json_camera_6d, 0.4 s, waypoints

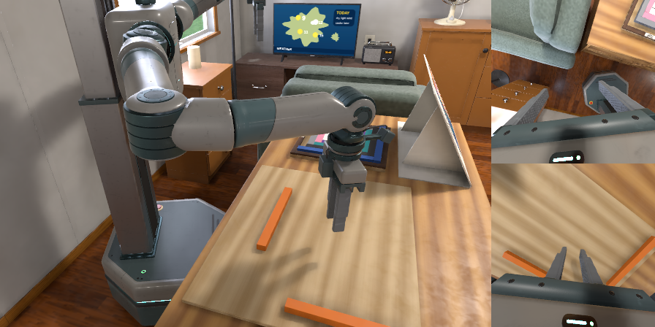R 197 123 780, 3 85 52, 8 52 -85, 33. L 54 -544 1502, 3 86 51, 7 51 -86, 128. Base. Camera 595, -3 -86 -51
{"right": {"position": [0.197, 0.123, 0.780], "rotation": [0.996, -0.067, 0.056, 0.082, 0.516, -0.853], "gripper": 0.033}, "left": {"position": [0.054, -0.544, 1.502], "rotation": [0.997, -0.063, 0.047, 0.073, 0.508, -0.858], "gripper": 0.128}, "base": [0.000, 0.000, 0.000]}

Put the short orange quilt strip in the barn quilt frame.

{"right": {"position": [0.181, 0.219, 0.630], "rotation": [0.960, 0.117, -0.255, -0.279, 0.498, -0.821], "gripper": 0.033}, "left": {"position": [0.054, -0.544, 1.502], "rotation": [0.997, -0.064, 0.047, 0.073, 0.509, -0.858], "gripper": 0.128}, "base": [0.000, 0.000, 0.000]}
